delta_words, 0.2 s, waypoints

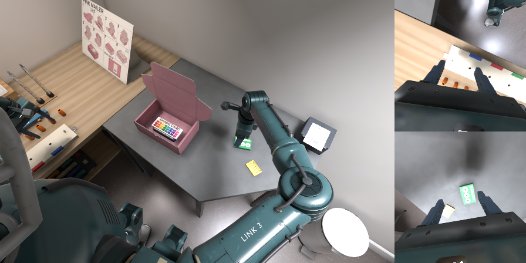R 165 659 368, -4 100 1, 25 0 97, 80. L -601 632 385, 14 99 9, -45 14 -88, 70. Base. Camera 1594, 0 87 50, 100 0 0

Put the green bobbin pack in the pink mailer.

R right 30 down 18 away 9 tipright 1 L right 0 tipaway 0 B500500500
